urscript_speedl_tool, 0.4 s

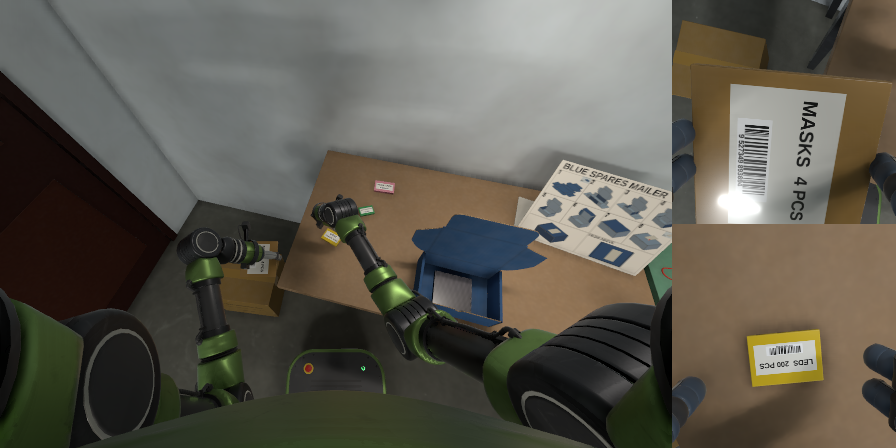R -17 861 481, 13 98 17, 85 -1 -53, 95, tips 0 -57 145, 12 56 147, -12 55 147. L -236 774 326, 0 96 29, 100 0 0, 104, tips 0 61 146, 12 -60 147, -12 -60 147. Base. Head 0 60. Camera 1770, 0 87 50, 100 0 0

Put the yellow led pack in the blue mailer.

speedl(in_tool([-0.015, 0.000, 0.118, 0.00, -0.35, -0.01]), a=5) # right
rq_move(61) # right
set_thumb([0.000, 0.000, 0.000]) # right
set_index([0.000, 0.000, 0.000]) # right
set_middle([0.000, 0.000, 0.000]) # right
speedl(in_tool([0.001, 0.000, 0.001, 0.00, 0.00, 0.00]), a=5) # left
rq_move(74) # left
set_thumb([0.000, 0.000, 0.000]) # left
set_index([0.000, 0.000, 0.000]) # left
set_middle([0.000, 0.000, 0.000]) # left
set_base([0.000, 0.000, 0.000])
set_head([0.00, 0.00])
